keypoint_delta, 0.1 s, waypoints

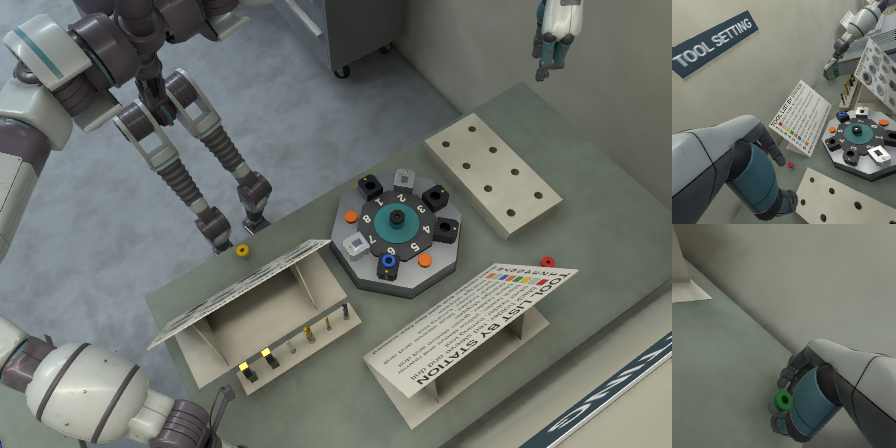R -241 1117 -4, 0 100 0, 71 0 -70, 37, tips 22 29 153, 33 87 154, 9 87 154. L 367 732 738, 0 100 -1, 8 1 100, 25, tips 21 -26 153, 22 -90 155, 9 -54 92. Base. Camera 1164, -6 89 46, 100 7 0

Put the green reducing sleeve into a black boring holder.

R500499500508501492492501509t500507500i500495500m500495500 L499500500502501495502500504t500500500i500500500m500500500 B500500500
